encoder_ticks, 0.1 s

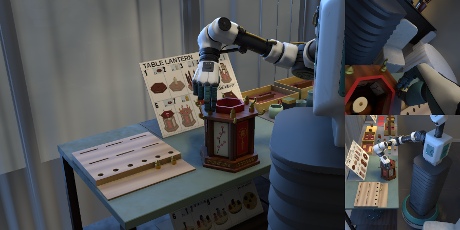R joints 11 55 118 101 -97 -63, 355 -288 198, 4 6 -100, -13 99 6, 3, tips 15 39 124, 24 53 125, 6 60 126, -10 42 58, -22 41 53. Torso joints 442. Base. Camera 96 826 611, 30 -88 -36, -95 -31 -5
2173,2677,3385,3193,944,1333,3,15,39,124,24,53,125,6,60,126,-10,42,58,-22,41,53,442,0,0,2048

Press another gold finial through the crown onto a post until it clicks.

2172,2675,3385,3191,943,1332,10,15,35,124,24,58,125,6,65,126,-10,42,59,-21,41,53,442,0,0,2048
